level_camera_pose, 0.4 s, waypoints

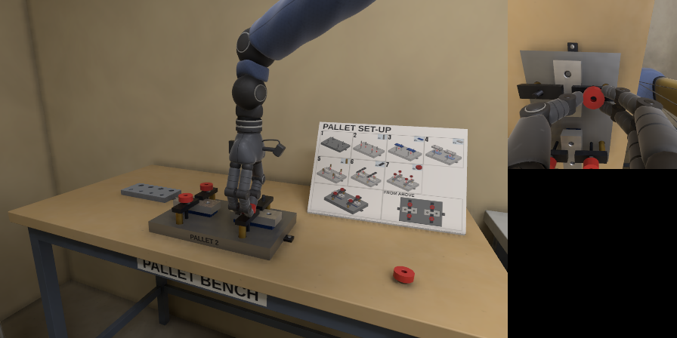R -10 279 702, 0 100 1, -42 0 -91, 27, tips 0 -26 176, 15 24 177, -15 23 177. Base. Camera 1239, 0 26 97, 100 -1 0
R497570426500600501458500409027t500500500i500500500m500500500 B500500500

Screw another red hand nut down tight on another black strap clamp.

R498570425500600500406500465012t500522491i500485495m500483494
